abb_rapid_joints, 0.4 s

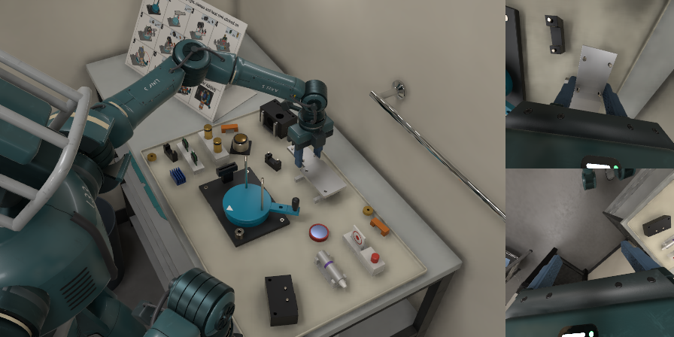R joints 131 48 -103 112 -58 97 -117, 371 -189 1168, 0 0 -100, 0 100 0, 110. L joints 100 64 -122 65 -76 71 126, 488 532 902, 0 1 -100, 78 62 0, 49. Torso joints 411. Base. Camera 469 -504 1935, -8 69 -72, 99 12 0
T_ROB_R: MoveAbsJ [131.2,47.7,-103.0,111.8,-58.0,96.9,-117.1], vmax, fine, tool0;
T_ROB_R: g_MoveTo 110.0;
T_ROB_L: MoveAbsJ [99.9,63.5,-121.9,64.7,-75.9,71.4,126.1], vmax, fine, tool0;
T_ROB_L: g_MoveTo 48.6;
Set_torso [410.7];
Set_base [0.0,0.0,0.0];

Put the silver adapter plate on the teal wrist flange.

T_ROB_L: MoveAbsJ [109.6,66.7,-118.2,71.0,-79.5,82.9,108.0], vmax, fine, tool0;
T_ROB_L: g_MoveTo 38.6;
Set_base [-0.2,-0.1,0.0];
